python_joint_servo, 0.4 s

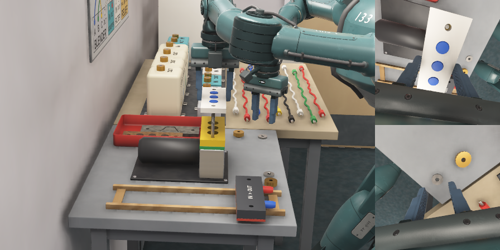R joints 85 73 -105 139 -106 78 8, 288 -256 60, 0 0 -100, 86 -51 0, 40. L joints 97 7 -91 88 -83 91 -10, 428 -44 186, 0 0 -100, -100 0 0, 57. Torso joints 393. Base. Camera 432 1359 626, 4 -94 -35, -100 -5 1
right.servo_j([1.492, 1.272, -1.836, 2.422, -1.846, 1.366, 0.147])
right.gripper.move(0.040)
left.servo_j([1.700, 0.127, -1.581, 1.529, -1.445, 1.582, -0.170])
left.gripper.move(0.057)
torso.move(0.393)
base.move(0.000, 0.000, 0.000)

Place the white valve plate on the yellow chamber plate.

left.servo_j([1.688, 0.127, -1.591, 1.532, -1.456, 1.570, -0.168])
left.gripper.move(0.047)
